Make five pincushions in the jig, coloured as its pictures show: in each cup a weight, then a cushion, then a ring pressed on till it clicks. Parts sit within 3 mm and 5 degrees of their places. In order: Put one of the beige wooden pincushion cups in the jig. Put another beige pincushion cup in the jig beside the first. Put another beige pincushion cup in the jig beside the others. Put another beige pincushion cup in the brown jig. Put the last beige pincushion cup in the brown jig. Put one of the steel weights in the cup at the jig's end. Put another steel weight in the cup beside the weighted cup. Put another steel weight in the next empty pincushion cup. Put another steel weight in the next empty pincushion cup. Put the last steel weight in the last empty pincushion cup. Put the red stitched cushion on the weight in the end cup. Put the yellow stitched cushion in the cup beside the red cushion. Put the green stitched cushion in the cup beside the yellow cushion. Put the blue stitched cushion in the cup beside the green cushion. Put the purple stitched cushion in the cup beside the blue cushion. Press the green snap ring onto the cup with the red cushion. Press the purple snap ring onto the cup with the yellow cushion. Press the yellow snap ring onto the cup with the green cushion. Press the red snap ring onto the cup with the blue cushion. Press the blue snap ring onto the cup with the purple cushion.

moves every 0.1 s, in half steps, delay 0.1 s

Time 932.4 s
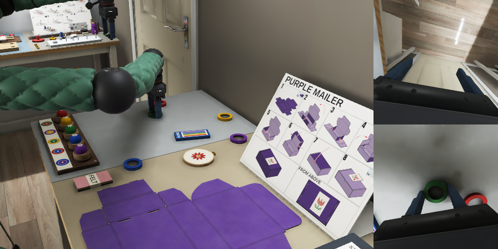C526 R468666612500600500455500589057e453593487 L409612716500600500455500590110e284575728

R492440497
R482424495
R457420489
R432426483
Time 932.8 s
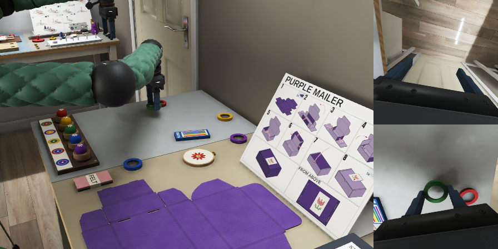C526 R466656612500600500455500589057e453587486 L410612716500600500455500590110e284575728

R409446480
R397472477500500500500e499486489
R392492475
R391498474
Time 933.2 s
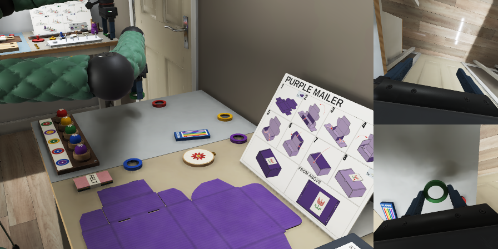C526 R449645608501600500455500589057e452581482 L409612716500600500455500589110e284575728

R389500475
R387498475
R389498475
R387498475e500502520
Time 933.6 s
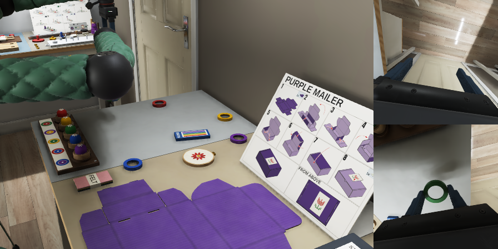C526 R429645604501600500455500589057e452581480 L409612716500600500455500590110e284575728

R387498475e501500522
R387498475e501498526
R392500475
R394502476
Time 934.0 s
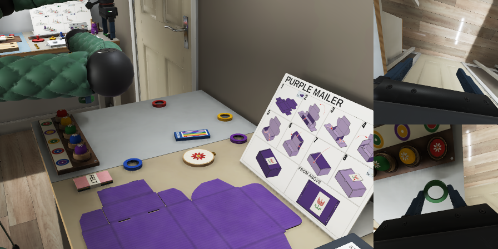C526 R403645599501600500455500589057e452580483 L409612716500600500455500590110e284575728

R411508480
R435518484
R462520489
R482516495
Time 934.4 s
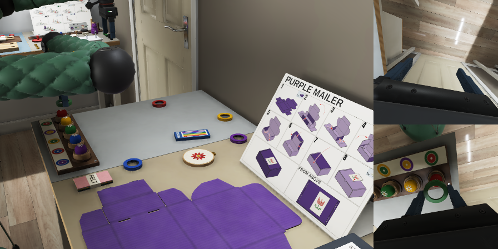C526 R386647595501600500455500589057e452581490 L409612716500600500455500590110e285575728

R496508497
R499502498
hold
R499498498
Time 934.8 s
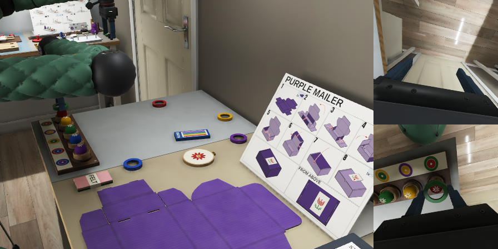C526 R383650595500600500455500589057e452583491 L410612716500600500455500590110e285575728

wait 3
R499510498
R498522496
R498528496
R499530498
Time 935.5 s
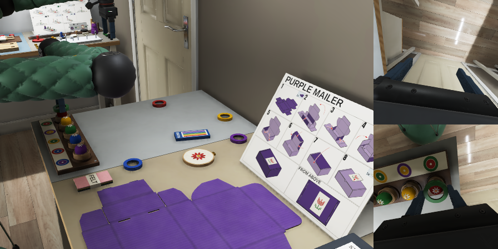C526 R383652595500600500455500589057e452585491 L409612716500600500455500590110e285575728

R499526498e500518504
R499520498e500510504
R499516498e499514503
R499520498e502518499
